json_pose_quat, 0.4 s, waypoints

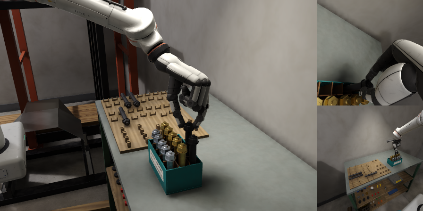R 641 -341 186, -14 -24 -96, 82 -57 2, 7, tips 22 47 176, 22 87 178, 9 64 89, -14 61 80, -31 59 72. Base. Camera 284 -982 553, 35 85 -40, 92 -39 -3
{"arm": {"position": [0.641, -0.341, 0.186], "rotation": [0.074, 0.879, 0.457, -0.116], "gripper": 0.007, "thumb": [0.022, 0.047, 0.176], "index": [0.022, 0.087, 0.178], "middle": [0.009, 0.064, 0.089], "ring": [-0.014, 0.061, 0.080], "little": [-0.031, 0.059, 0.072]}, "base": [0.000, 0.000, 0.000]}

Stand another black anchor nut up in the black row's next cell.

{"arm": {"position": [0.640, -0.340, 0.164], "rotation": [0.076, 0.879, 0.457, -0.114], "gripper": 0.000, "thumb": [0.023, 0.061, 0.172], "index": [0.024, 0.073, 0.174], "ring": [-0.015, 0.060, 0.080], "little": [-0.030, 0.059, 0.072]}}
